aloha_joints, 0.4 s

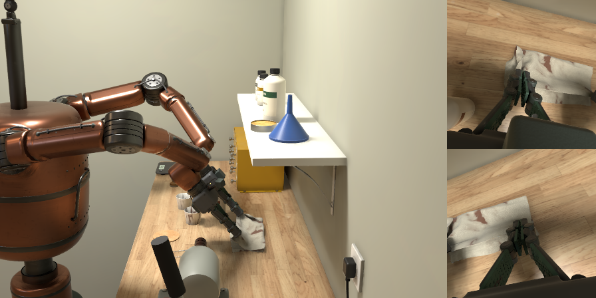R joints 101 43 -108 90 -120 52 -89, 710 -124 63, 64 -6 -77, -10 -100 0, 1. L joints 103 36 -109 83 -115 44 -98, 725 45 64, 64 -6 -76, -10 -100 0, 1. Torso joints 448. Camera 649 -1678 811, 1 96 -28, 100 -2 -1
[1.792, 0.635, -1.909, 1.450, -2.014, 0.771, -1.706, 0.01, 1.761, 0.759, -1.883, 1.568, -2.093, 0.910, -1.550, 0.01, 0.448]

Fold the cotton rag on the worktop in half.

[1.799, 0.642, -1.907, 1.459, -2.006, 0.776, -1.709, 0.00, 1.768, 0.763, -1.881, 1.574, -2.084, 0.916, -1.555, 0.02, 0.448]
